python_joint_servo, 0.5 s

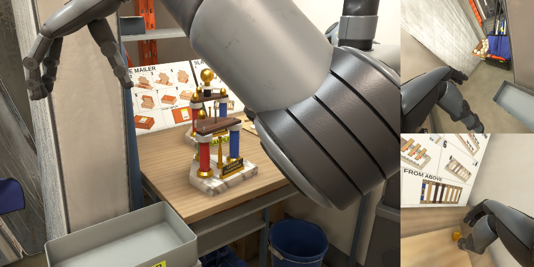R joints 81 82 -121 67 76 -40 83, 584 -702 67, 0 -2 -100, 44 -90 2, 38, tips 17 20 123, 26 74 124, 6 74 124, -13 40 67. L joints 100 146 -60 123 -84 101 -132, 292 440 408, 0 -1 -100, -64 -77 1, 96, tips 17 13 122, 29 -106 123, 6 -107 125, -18 -107 121. Torso joints 602. Base. Camera -139 667 509, 62 -69 -38, -75 -66 -3
right.servo_j([1.417, 1.435, -2.108, 1.163, 1.333, -0.692, 1.456])
right.gripper.move(0.038)
right.move_thumb(0.017, 0.020, 0.123)
right.move_index(0.026, 0.074, 0.124)
right.move_middle(0.006, 0.074, 0.124)
right.move_ring(-0.013, 0.040, 0.067)
left.servo_j([1.744, 2.554, -1.048, 2.152, -1.458, 1.757, -2.309])
left.gripper.move(0.096)
left.move_thumb(0.017, 0.013, 0.122)
left.move_index(0.029, -0.106, 0.123)
left.move_middle(0.006, -0.107, 0.125)
left.move_ring(-0.018, -0.107, 0.121)
torso.move(0.602)
base.move(0.000, 0.000, 0.000)

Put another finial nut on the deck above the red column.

right.servo_j([1.392, 1.417, -2.108, 1.148, 1.321, -0.672, 1.483])
right.gripper.move(0.039)
right.move_index(0.026, 0.075, 0.124)
right.move_middle(0.006, 0.075, 0.124)
left.servo_j([1.743, 2.553, -1.048, 2.152, -1.458, 1.758, -2.309])
